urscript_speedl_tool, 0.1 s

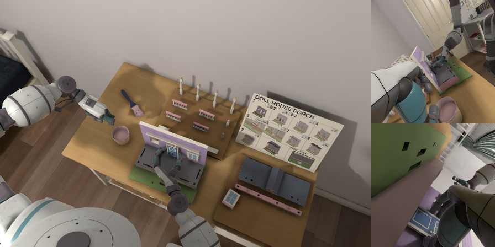R -68 1320 506, 34 -2 94, -94 2 35, 55, tips 22 20 153, 34 96 155, 8 95 155. L -381 1267 643, 24 97 -10, -90 26 36, 19, tips 24 -30 133, 26 -86 135, 9 -54 93. Base. Camera 1441, 0 89 45, 100 0 0

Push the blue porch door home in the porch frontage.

speedl(in_tool([0.000, 0.000, 0.000, -0.01, -0.07, -0.02]), a=5) # right
rq_move(168) # right
set_thumb([-0.001, -0.045, 0.008]) # right
set_index([0.009, 0.030, 0.008]) # right
set_middle([-0.007, 0.028, 0.005]) # right
speedl(in_tool([0.000, 0.000, 0.000, 0.00, 0.00, 0.00]), a=5) # left
rq_move(213) # left
set_thumb([0.000, 0.000, 0.000]) # left
set_index([0.000, 0.000, 0.000]) # left
set_middle([0.000, 0.000, 0.000]) # left
set_base([0.000, 0.000, 0.00])
